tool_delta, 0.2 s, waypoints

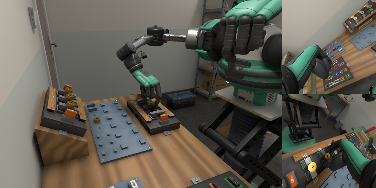R 37 315 697, 1 100 -1, 83 -1 -56, 32, tips 15 23 124, 24 69 125, 6 70 125, -10 40 66, -21 39 59. L 181 82 356, 0 100 0, 93 0 38, 0, tips 21 -44 81, 17 -48 125, 6 -43 74, -10 -40 66, -22 -38 60. Base. Camera 387, 0 38 93, 100 0 0

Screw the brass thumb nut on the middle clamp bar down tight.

R499500500501502387492t500504500i500496500m500495500r500500500l500500499 L501500500500501501500t500500500i500500500m500500500r500500500l500500500 B500501500
